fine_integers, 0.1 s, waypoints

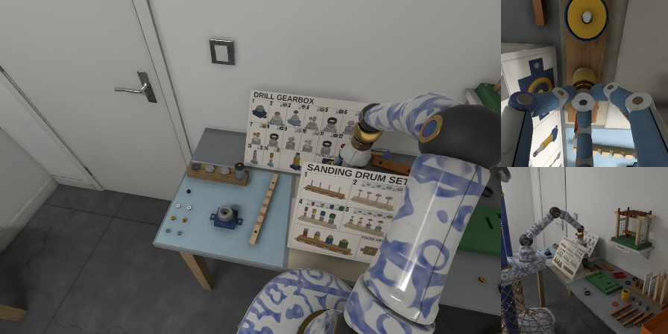R 577 -53 112, 1 0 -100, -89 45 -1, 20, tips 0 -19 145, 15 8 146, -16 9 145. Base. Camera 14 166 780, 61 13 -78, 20 -98 0
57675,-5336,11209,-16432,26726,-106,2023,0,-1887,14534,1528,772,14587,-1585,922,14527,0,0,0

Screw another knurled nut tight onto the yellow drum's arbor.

57764,-5185,11086,-5459,30816,-31,530,0,191,13360,-1184,-778,12704,976,-599,12753,12,1,4
